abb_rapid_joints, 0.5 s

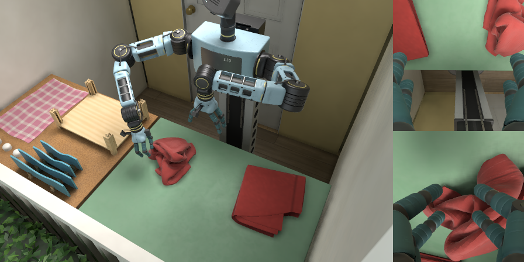R joints 81 56 -101 100 -91 61 20, 479 -208 105, 5 23 -97, -92 -37 -14, 34, tips 19 -25 131, 19 25 131, -19 25 131, -19 -25 131. L joints 111 35 -87 108 -69 98 -15, 402 87 372, 0 0 -100, 0 -100 0, 112, tips 19 66 131, 19 -66 131, -19 -66 131, -19 66 131. Torso joints 745. Base. Camera 1150 541 1282, -56 -38 -74, -51 86 -6
T_ROB_R: MoveAbsJ [80.6,55.5,-101.4,99.9,-91.4,60.5,20.5], vmax, fine, tool0;
T_ROB_R: g_MoveTo 34.3;
T_ROB_R: Set_thumb [18.6,-25.4,131.4];
T_ROB_R: Set_index [18.6,25.1,130.9];
T_ROB_R: Set_middle [-18.6,25.0,130.9];
T_ROB_R: Set_ring [-18.6,-25.1,130.9];
T_ROB_L: MoveAbsJ [110.7,34.8,-87.5,107.8,-69.3,98.3,-15.2], vmax, fine, tool0;
T_ROB_L: g_MoveTo 111.7;
T_ROB_L: Set_thumb [18.5,66.1,131.0];
T_ROB_L: Set_index [18.6,-66.0,131.1];
T_ROB_L: Set_middle [-18.6,-66.1,131.1];
T_ROB_L: Set_ring [-18.6,66.1,131.0];
Set_torso [744.7];
Set_base [0.0,0.0,0.0];

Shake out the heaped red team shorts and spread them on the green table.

T_ROB_R: MoveAbsJ [76.3,54.6,-99.2,96.1,-88.4,53.0,-9.2], vmax, fine, tool0;
T_ROB_R: g_MoveTo 34.6;
T_ROB_R: Set_thumb [18.6,-25.7,131.4];
T_ROB_R: Set_index [18.6,25.4,131.0];
T_ROB_R: Set_middle [-18.6,25.4,131.0];
T_ROB_R: Set_ring [-18.6,-25.4,131.0];
Set_base [-0.1,0.2,0.0];
